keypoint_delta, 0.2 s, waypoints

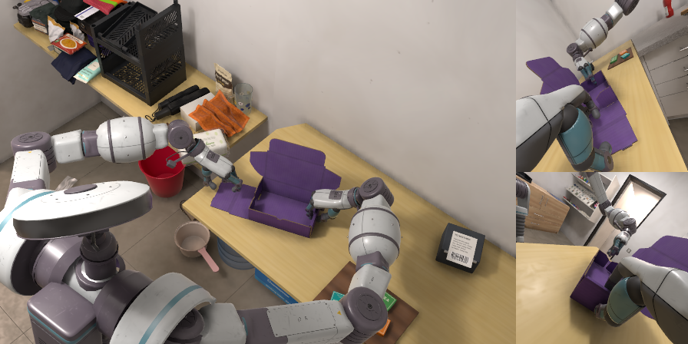R 235 1549 1086, -23 96 13, -91 -26 32, 0, tips 22 43 153, 25 69 153, 9 57 76. L -69 1543 1190, 19 98 -6, -93 20 30, 35, tips 23 -20 140, 23 -97 141, 8 -54 93. Base. Camera 2486, 2 77 63, 100 -3 0

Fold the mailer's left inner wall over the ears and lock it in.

R499515501499500497499500497t500508498i501495499m500499502 L503518505503500500494503501t500500500i500500500m500500500 B500500500
